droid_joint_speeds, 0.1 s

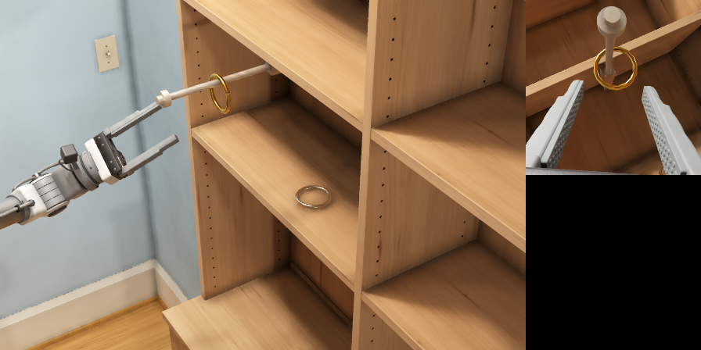R joints -26 -26 -3 129 -136 57 -16, 421 15 1693, 85 -27 46, 0 -87 -50, 60. Torso joints 471. Camera -93 -1195 2495, 42 70 -58, 85 -52 -2

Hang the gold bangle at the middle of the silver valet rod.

done
